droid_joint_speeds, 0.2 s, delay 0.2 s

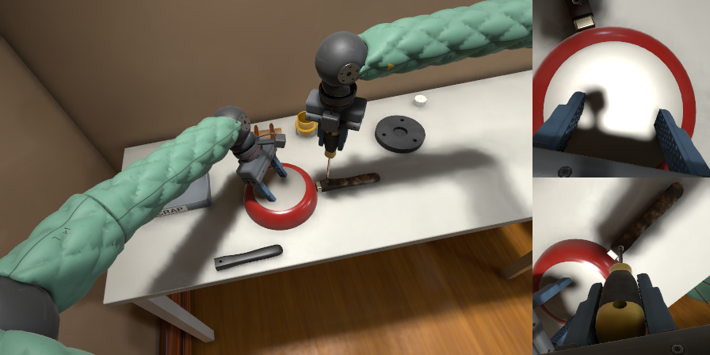R joints 90 30 -91 104 -91 89 -57, 745 -10 190, 0 0 -100, -76 -65 0, 33. L joints 92 36 -111 89 120 -71 -96, 785 120 62, -34 -30 -89, -66 75 0, 71. Torso joints 726. Base. Camera 371 284 716, 56 -19 -81, -44 -89 -10

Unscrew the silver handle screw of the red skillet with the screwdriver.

[-0.03, -0.01, 0.03, -0.01, -0.02, 0.02, 2.08, 1.00, 0.00, 0.00, 0.00, 0.00, 0.00, 0.00, 0.00, 0.36, 0.000, 0.000, 0.000, 0.00]
